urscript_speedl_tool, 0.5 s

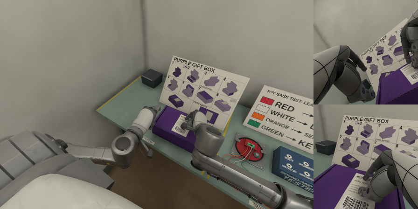R 142 556 423, -36 83 43, 50 -21 84, 8, tips 16 34 134, 16 69 136, 7 47 80, -11 44 71. L -1 510 420, 32 67 67, -32 74 -59, 34, tips 13 -16 134, 16 -86 135, 7 -47 80, -11 -44 71. Base. Head 33 46. Camera 660, 0 72 70, 100 0 0

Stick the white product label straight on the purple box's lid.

speedl(in_tool([0.006, -0.071, -0.011, 0.00, 0.00, 0.00]), a=5) # right
rq_move(211) # right
set_thumb([-0.003, -0.005, 0.002]) # right
set_index([0.000, 0.000, 0.000]) # right
set_middle([0.000, 0.000, 0.000]) # right
set_ring([0.000, 0.000, 0.000]) # right
speedl(in_tool([-0.182, -0.043, -0.007, 0.00, 0.00, 0.00]), a=5) # left
rq_move(170) # left
set_thumb([0.000, 0.000, 0.000]) # left
set_index([0.000, 0.000, 0.000]) # left
set_middle([0.000, 0.000, 0.000]) # left
set_ring([0.000, 0.000, 0.000]) # left
set_base([0.000, 0.000, 0.000])
set_head([0.00, 0.00])
